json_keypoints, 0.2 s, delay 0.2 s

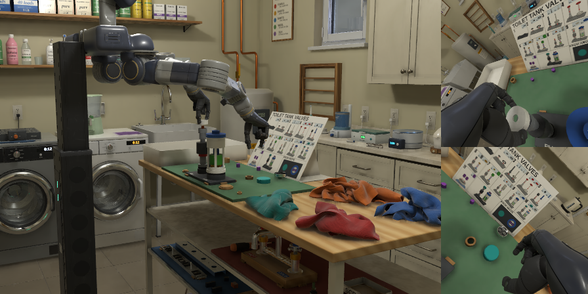R 539 -225 175, 0 0 -100, 99 16 0, 28, tips 14 17 124, 15 77 125, 6 43 74, -10 40 66, -21 40 59. L 441 42 255, 0 0 -100, -82 -58 0, 28, tips 15 -17 124, 15 -75 125, 6 -45 63, -11 -43 56, -22 -42 51. Base. Camera -468 -1840 451, 46 87 -15, 88 -47 0
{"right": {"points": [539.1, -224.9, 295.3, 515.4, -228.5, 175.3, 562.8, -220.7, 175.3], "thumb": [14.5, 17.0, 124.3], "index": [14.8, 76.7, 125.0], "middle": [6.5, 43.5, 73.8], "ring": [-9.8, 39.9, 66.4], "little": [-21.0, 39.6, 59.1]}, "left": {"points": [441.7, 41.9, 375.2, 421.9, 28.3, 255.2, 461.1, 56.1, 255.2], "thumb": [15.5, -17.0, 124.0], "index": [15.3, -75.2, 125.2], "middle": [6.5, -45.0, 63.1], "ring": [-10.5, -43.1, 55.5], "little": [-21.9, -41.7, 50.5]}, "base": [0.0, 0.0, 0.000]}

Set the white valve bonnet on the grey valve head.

{"right": {"points": [539.3, -225.0, 295.2, 515.6, -228.6, 175.2, 562.9, -220.8, 175.2], "middle": [6.5, 43.7, 73.2], "ring": [-9.9, 39.9, 66.4], "little": [-21.6, 39.7, 58.6]}, "left": {"points": [443.3, 42.1, 368.4, 429.5, 32.9, 248.4, 456.4, 52.0, 248.4], "thumb": [16.2, -28.3, 122.2], "index": [16.4, -63.6, 123.4], "ring": [-10.8, -43.5, 55.3], "little": [-21.5, -41.7, 50.5]}}
